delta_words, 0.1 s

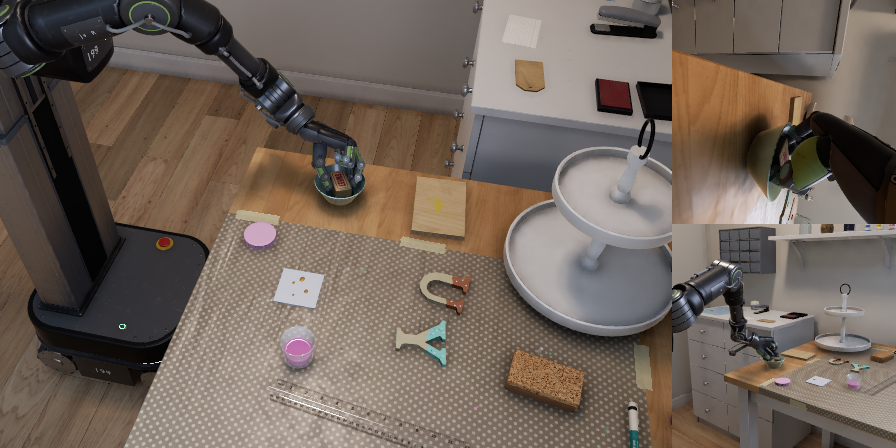R 28 914 962, 15 70 -70, 98 0 21, 29, tips 17 26 113, 25 70 114, 7 72 113, -12 48 55, -26 45 51. Camera 953, 1 73 68, 100 -2 0

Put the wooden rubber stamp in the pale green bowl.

R down 5 tipaway 0 close 15t500502500i500498500m500499500r500500500l500500500
